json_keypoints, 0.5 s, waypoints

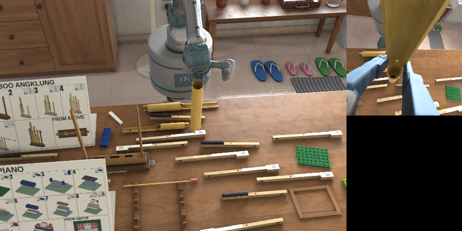R 547 -64 1050, -49 29 -82, 48 88 2, 40. Base. Camera 1542 -446 1959, -66 17 -73, 26 96 -1
{"arm": {"points": [606.7, -98.6, 1148.5, 533.1, -90.3, 1049.5, 561.6, -38.1, 1050.6]}, "base": [0.0, 0.0, 0.000]}

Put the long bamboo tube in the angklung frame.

{"arm": {"points": [586.8, -194.3, 1164.9, 519.9, -216.3, 1067.2, 517.4, -195.9, 1066.5]}, "base": [0.0, 0.2, 0.000]}
